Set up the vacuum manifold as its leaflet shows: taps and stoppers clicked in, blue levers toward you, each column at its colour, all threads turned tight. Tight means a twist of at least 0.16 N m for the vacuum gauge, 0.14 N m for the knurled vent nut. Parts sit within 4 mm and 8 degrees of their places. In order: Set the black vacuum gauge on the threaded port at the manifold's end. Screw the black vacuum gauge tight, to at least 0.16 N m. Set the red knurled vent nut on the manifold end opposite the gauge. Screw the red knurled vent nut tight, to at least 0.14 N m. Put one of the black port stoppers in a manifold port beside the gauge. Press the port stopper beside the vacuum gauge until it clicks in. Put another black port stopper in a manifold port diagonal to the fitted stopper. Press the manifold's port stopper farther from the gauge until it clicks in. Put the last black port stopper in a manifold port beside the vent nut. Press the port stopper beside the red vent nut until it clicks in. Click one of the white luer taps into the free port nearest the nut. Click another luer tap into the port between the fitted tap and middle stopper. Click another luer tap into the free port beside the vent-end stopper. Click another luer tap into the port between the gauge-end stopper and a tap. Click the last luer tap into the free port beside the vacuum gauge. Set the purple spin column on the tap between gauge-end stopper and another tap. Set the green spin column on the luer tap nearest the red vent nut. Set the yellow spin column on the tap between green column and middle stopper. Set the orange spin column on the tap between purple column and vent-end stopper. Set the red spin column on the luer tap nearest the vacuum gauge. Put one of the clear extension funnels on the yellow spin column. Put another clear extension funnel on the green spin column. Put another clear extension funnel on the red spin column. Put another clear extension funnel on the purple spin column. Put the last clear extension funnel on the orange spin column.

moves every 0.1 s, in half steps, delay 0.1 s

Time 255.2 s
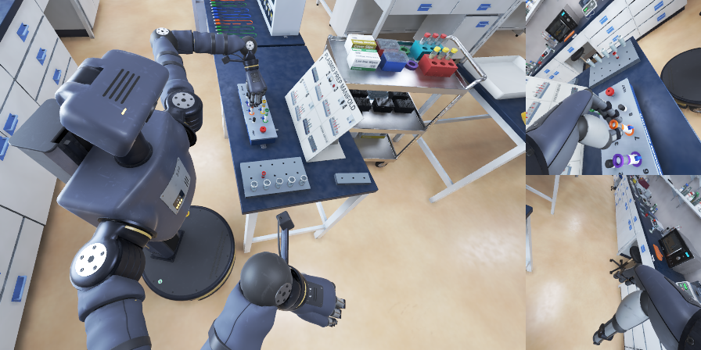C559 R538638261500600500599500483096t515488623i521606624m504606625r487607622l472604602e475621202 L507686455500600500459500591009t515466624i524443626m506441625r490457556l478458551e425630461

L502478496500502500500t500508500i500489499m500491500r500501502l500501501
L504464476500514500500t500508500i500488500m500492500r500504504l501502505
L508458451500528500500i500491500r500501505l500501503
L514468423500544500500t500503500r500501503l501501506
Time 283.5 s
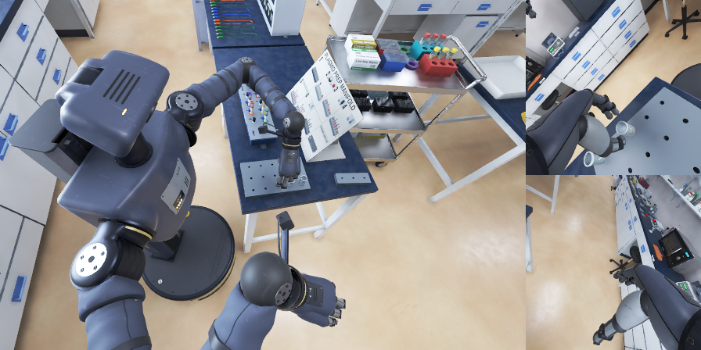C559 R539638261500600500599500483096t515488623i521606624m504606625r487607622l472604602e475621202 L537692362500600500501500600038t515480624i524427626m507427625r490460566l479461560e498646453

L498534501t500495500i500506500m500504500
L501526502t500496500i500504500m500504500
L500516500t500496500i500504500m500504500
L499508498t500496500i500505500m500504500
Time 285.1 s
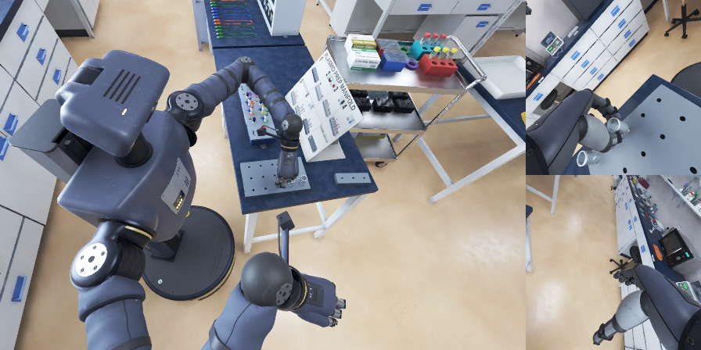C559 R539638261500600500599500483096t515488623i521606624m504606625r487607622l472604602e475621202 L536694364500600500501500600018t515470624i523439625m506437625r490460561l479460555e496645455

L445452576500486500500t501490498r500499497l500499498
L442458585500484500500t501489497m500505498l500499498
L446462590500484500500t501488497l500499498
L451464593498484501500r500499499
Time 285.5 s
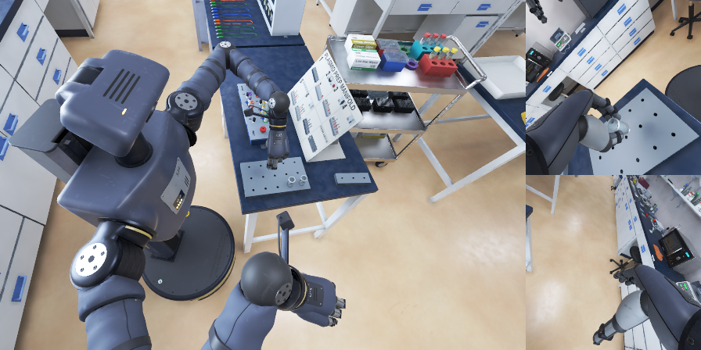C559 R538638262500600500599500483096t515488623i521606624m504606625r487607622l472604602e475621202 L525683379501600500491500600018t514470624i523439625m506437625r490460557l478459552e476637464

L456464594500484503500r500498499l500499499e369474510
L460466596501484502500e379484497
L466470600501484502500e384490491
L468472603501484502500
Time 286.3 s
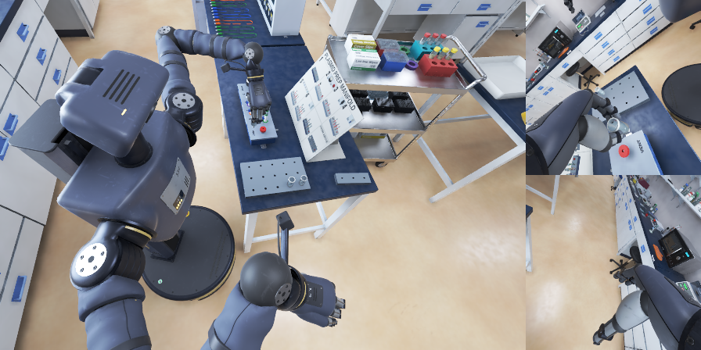C559 R538638261500600500599500483096t515488623i521606624m504606625r487607622l472604602e475621202 L509670421500600500467500594017t514470624i523439625m506437625r490458556l478458551e428629462

L493478609501484502500
L500480608501482502500
L505482608501482502500
L510484608501482502500
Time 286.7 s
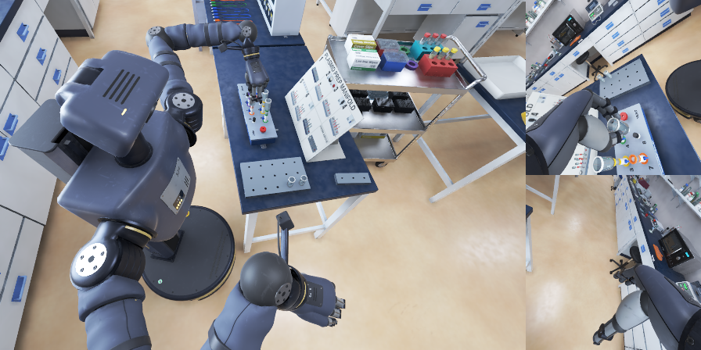C559 R538638262500600500599500483096t515488623i521606624m504606625r487607622l472604602e475621202 L507664447500600499453501588017t514470624i523439625m506437625r490458556l478458551e422628460

L516488609503484500500
L523494608503484500500
L526500606501484502500
L528510592501486502500
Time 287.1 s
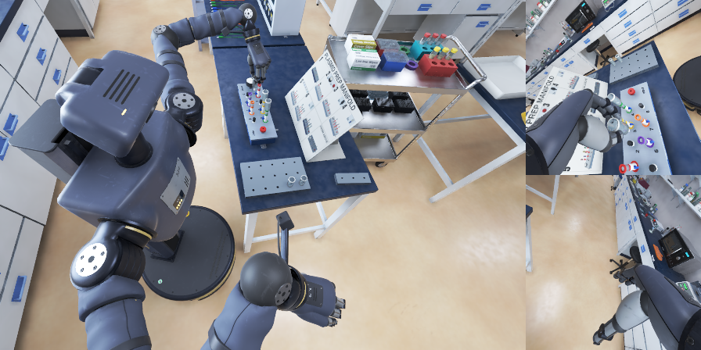C559 R538638262500600500599500483096t515488623i521606624m504606625r487607622l472604602e475621202 L510662471500600499443501582017t514470624i523439625m506437625r490458556l478458551e430628462

L527518575503488500500
L521522547
L513522523502496499500
L505514506
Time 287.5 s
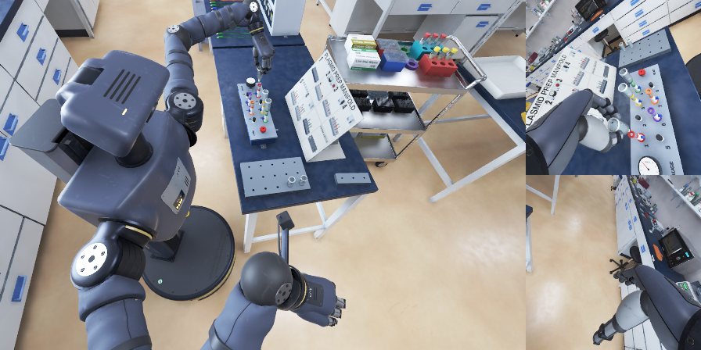C559 R539638262500600500599500483096t515488623i521606624m504606625r487607622l472604602e475621202 L514665484500600500437500578017t514470624i523439625m506437625r490458556l478458551e437628464

hold
hold
hold
L500510500
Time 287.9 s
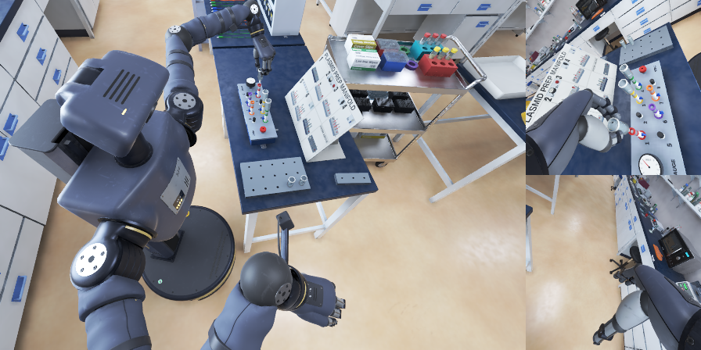C559 R538638262500600500599500483096t515488623i521606624m504606625r487607622l472604602e475621202 L515667485500600500437500577017t514470624i523439625m506437625r490458556l478458551e437629464

L500518500
L500520500
L500518500
L499520498
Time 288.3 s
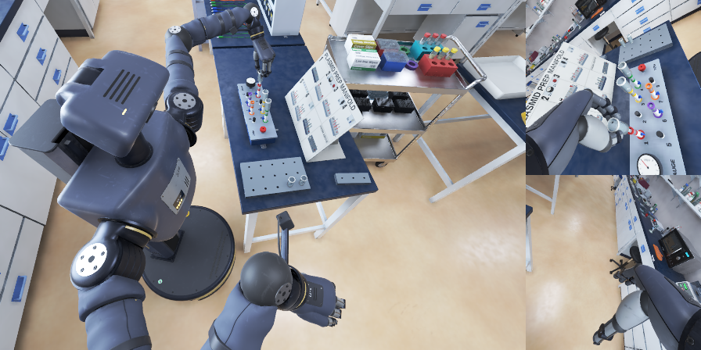C559 R538638262500600500599500483096t515488623i521606624m504606625r487607622l472604602e475621202 L515670485500600500437500577017t514470624i523439625m506437625r490458556l478458551e437629464

L499524498
L497516500
L498506501
hold
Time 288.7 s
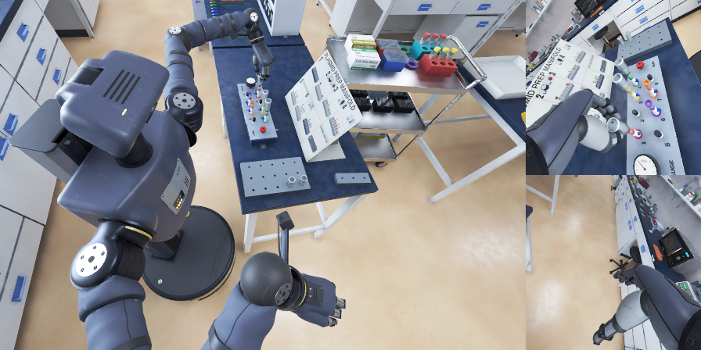C559 R538638261500600500599500483096t515488623i521606624m504606625r487607622l472604602e475621202 L514674485500600500436500577017t514470624i523439625m506437625r490458556l478458551e436630464

hold
Lt501491498i500504499
L498502501t500497500i500501500m500502500
Lt500501500i500499500m500499500
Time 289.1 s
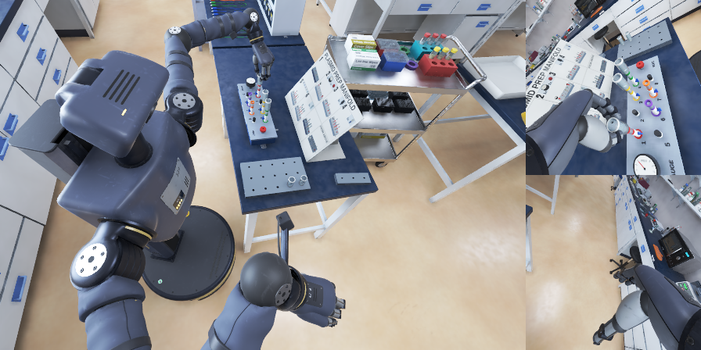C559 R538638261500600500599500483096t515488623i521606624m504606625r487607622l472604602e475621202 L514674485501600500436500577018t514470624i524439625m506437625r490458556l478458551e436630464

L500500500t500502500i500498500m500498500
L500490500t500503500i500496500m500496500
L500476497t500504500i500495500m500496500
L505454486t501507500i500491500m500492500r500500503l501502502
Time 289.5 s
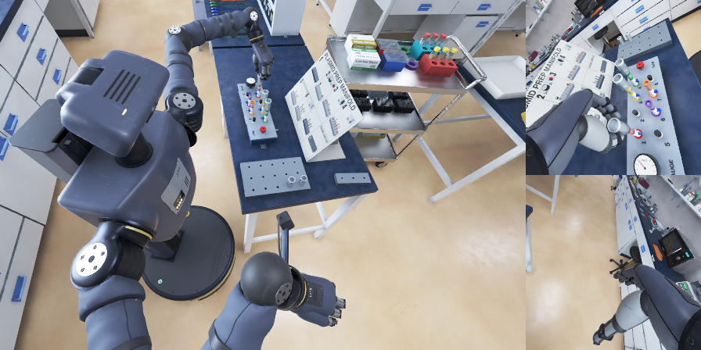C559 R539638262500600500599500483096t515488623i521606624m504606625r487607622l472604602e475621202 L514672485500600500436500577024t514473625i524436625m506434625r490458556l478458551e436630464

L508438468500502500500i500492500r500501504l501503504
L516440439500504500500r500502507l500501504
L524452416500504500500l500501503
L527468401500504500500r500501505
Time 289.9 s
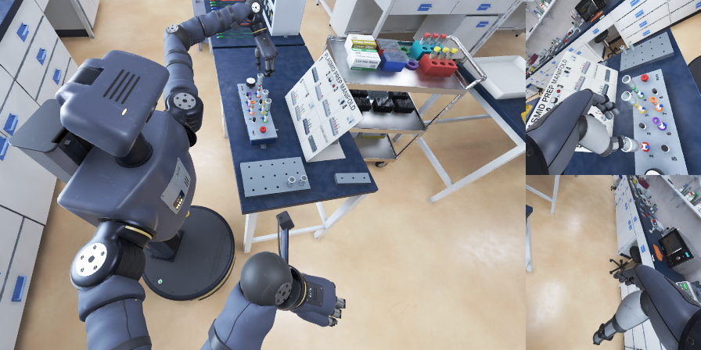C559 R538638262500600500599500483096t515488623i521606624m504606625r487607622l472604602e475621202 L517661476500600500438500578037t515479625i524427625m506427625r490459562l478460555e436628464

L528484395498504501500r500500502l500500502
L529496394498504501500r500500502l500500502
L531504393500504500500
L531510393499504498500l501500502
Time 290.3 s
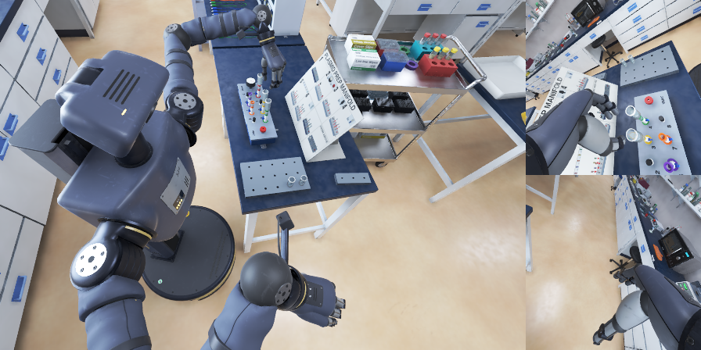C559 R538638262500600500599500483096t515488623i521606624m504606625r487607622l472604602e475621202 L524658450499600501441499580038t515480625i524427625m506427625r490460566l478461557e437627464

L529512394499504498500
L529516394497504500500
L531520396499504498500l500500501
L529524397499506498500
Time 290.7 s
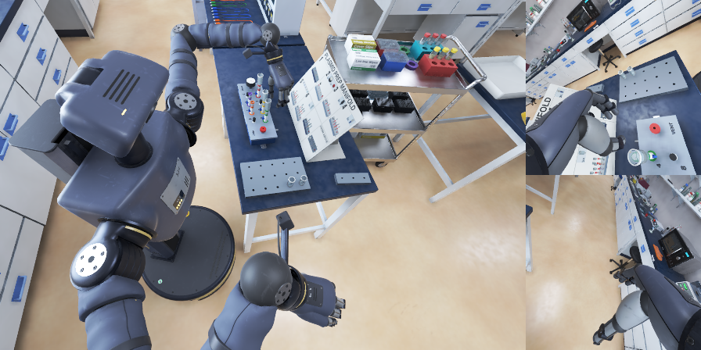C559 R538638262500600500599500483096t515488623i521606624m504606625r487607622l472604602e475621202 L530661430500600500443500582038t515480625i524427625m506427625r490460566l479461559e442627465

L529526397
L529528397500504500500
L527530398500504500500
L529534400499504498500
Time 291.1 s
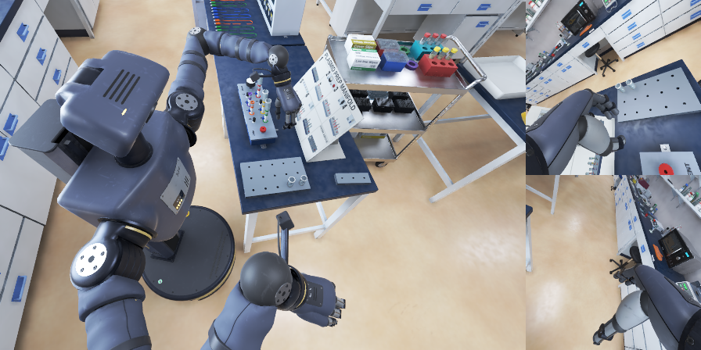C559 R538638262500600500599500483096t515488623i521606624m504606625r487607622l472604602e475621202 L537667408500600501446499584038t515480625i524427625m506427625r490460566l479461559e455629466

L529536400499504498500
L527538401500504500500
L527542401500504500500
L527548404499504498500
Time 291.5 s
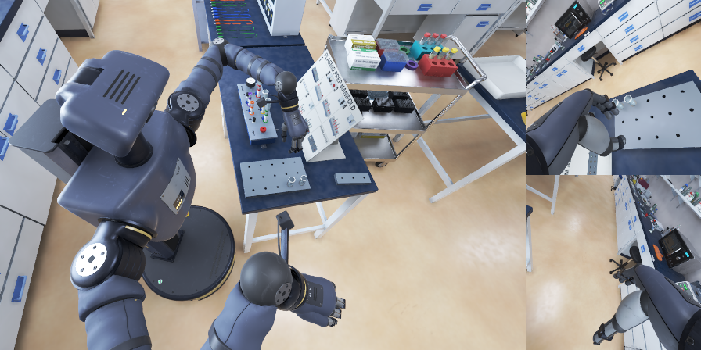C559 R538638262500600500599500483096t515488623i521606624m504606625r487607622l472604602e475621202 L543675387499600501448499586038t515480625i524427625m506427625r490460566l479461559e474636464

L526552409499504498500e585534462
L521554423499504498500
L516550439
L508542464
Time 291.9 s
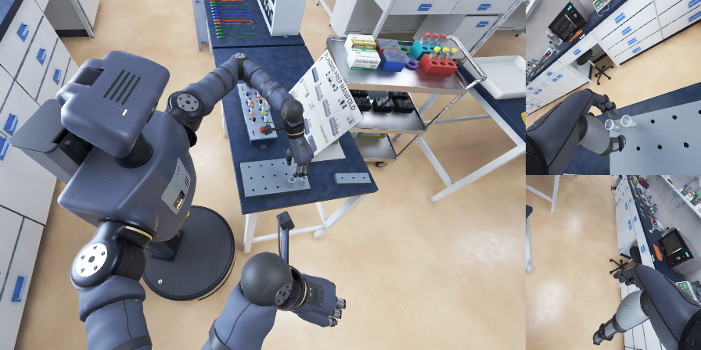C559 R539638261500600500599500483096t515488623i521606624m504606625r487607622l472604602e475621202 L548686368500600500451500587038t515480625i524427625m506427625r490460566l479461559e493644457

L503530485500500500500
L500516497
hold
hold
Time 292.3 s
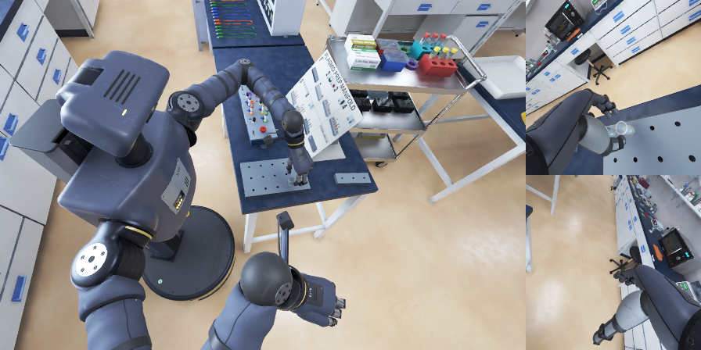C559 R539638262500600500599500483096t515488623i521606624m504606625r487607622l472604602e475621202 L549691365500600500451500587038t515480625i524427625m506427625r490460566l479461559e497648454

L500514500t500495500i500504500m500504500
L500528500t500494500i500505500m500505500
L500532500t500494500i500505500m500505500
L500526500t500495500i500505500m500505500
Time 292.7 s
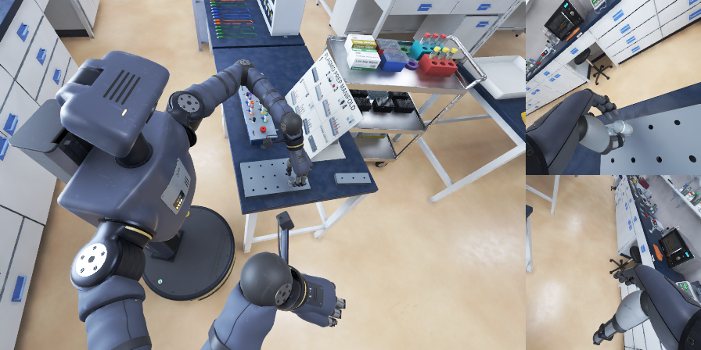C559 R539638262500600500599500483096t515488623i521606624m504606625r487607622l472604602e475621202 L549695365500600500451500587030t515475625i524431625m506430625r490460566l479461559e497649454

L500518500t500495500i500505500m500505500
L500508500t500495500i500505500m500505500
L500502500t500495500i500505500m500505500
Lt500498500i500501500m500501500
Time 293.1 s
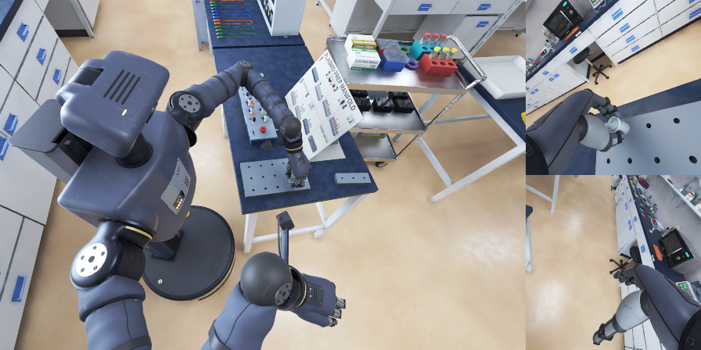C559 R538638261500600500599500483096t515488623i521606624m504606625r487607622l472604602e475621202 L549698365500600500451500587020t515471625i524436626m506436626r490460566l479461559e496650454

Lt500494498i499502499m500502499
Lt501489496i499504498m500503498r500500497l500500497
Lt501487496i499506498m500505498l501500497
Lr500500497
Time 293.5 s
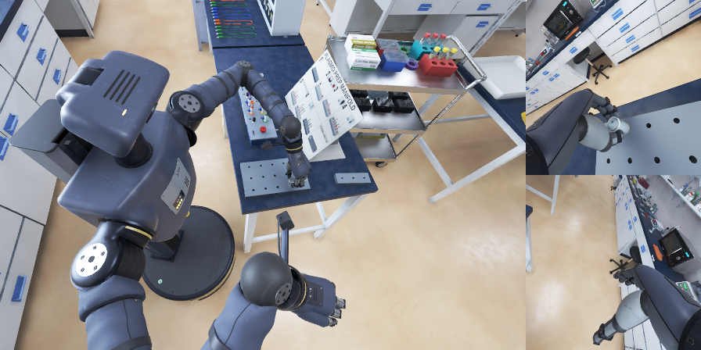C559 R539638262500600500599500483096t515488623i521606624m504606625r487607622l472604602e475621202 L549698365500600500451500587018t515469624i524436625m506436625r490460564l479461558e496650454

L500498500m500506498r500500497l501499498
L500488500r500500497l500500498
L500476503r500500497l500500498
L494458515r500500497l500500498
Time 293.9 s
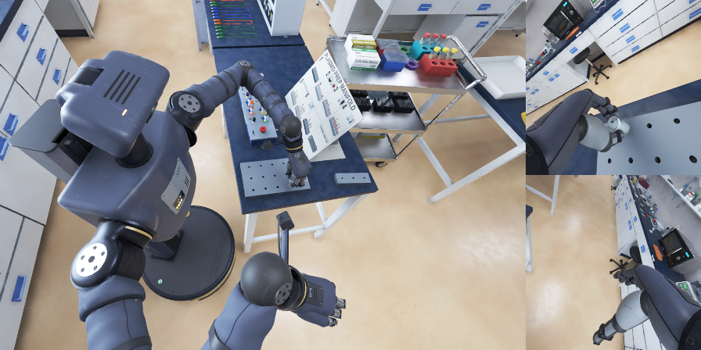C559 R539638262500600500599500483096t515488623i521606624m504606625r487607622l472604602e475621202 L549696365500600500451500587018t515469624i524436625m507436625r490460560l479460555e496649454

L486442531
L476432554r500499498l500499498
L469432572500498500500
L467434581
